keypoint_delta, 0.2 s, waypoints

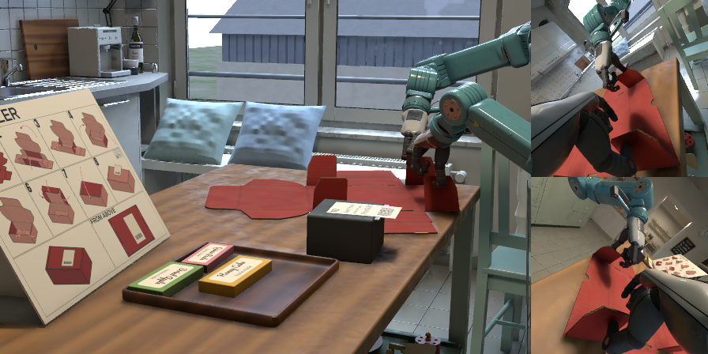R 336 350 1715, -5 99 -12, -38 -13 -92, 30, tips 15 15 108, 16 76 107, 7 44 75. L 336 349 1561, -5 99 12, 37 13 -92, 30, tips 14 -15 108, 16 -76 108, 6 -44 75. Base. Camera 1253, 0 21 98, 100 0 0

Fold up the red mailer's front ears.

R499504482500500494492501508t502503499i499500500m500499499 L499505518500500507491501493t503496498i500500500m500501499 B500500500
